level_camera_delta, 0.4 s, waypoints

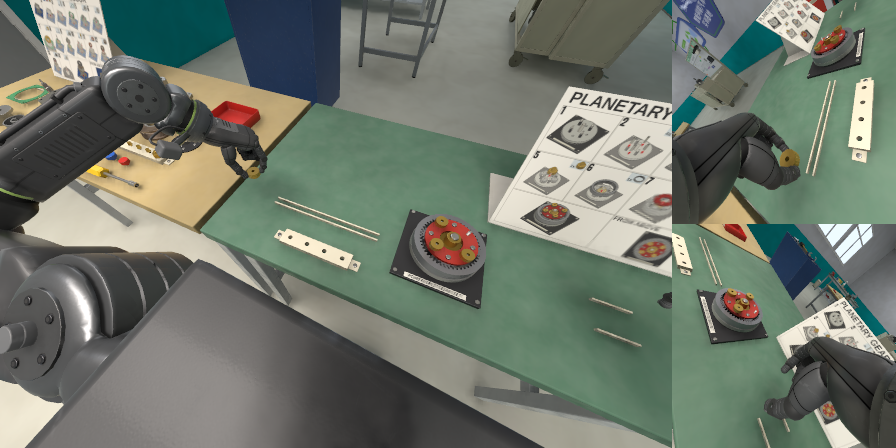R 439 298 47, 0 100 1, -15 -1 99, 25, tips 12 13 105, 12 66 106, 5 36 62, -9 33 55, -18 33 50. L -173 330 346, 0 100 0, -90 0 -44, 11, tips 13 -24 104, 13 -57 105, 5 -38 52, -9 -36 47, -18 -35 43. Base. Head 27 57. Camera 481, 0 84 55, 100 0 0

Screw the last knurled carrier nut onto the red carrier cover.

R501500500500500500501t500500500i500500500m500501500r500500500l500500500 L501500500500500500489t501486496i502514496m500500500r500501500l500500500 B496501513
